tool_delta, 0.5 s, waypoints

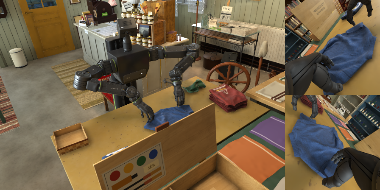R -30 831 1101, 0 100 0, 90 0 -45, 52, tips 13 7 105, 18 72 105, 3 72 105, -11 73 102, -23 73 92. L 179 831 1251, 0 100 -3, -12 3 99, 53, tips 13 -6 104, 18 -72 106, 3 -72 105, -10 -73 102, -23 -73 92. Base. Camera 888, -4 52 86, 100 8 0

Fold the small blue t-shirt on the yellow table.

R507497505500500499501t500499500i500500500m500500500r500500500l499503499 L506511505498500500500t500500500i500500500m500501500r500500500l500498499 B500500500
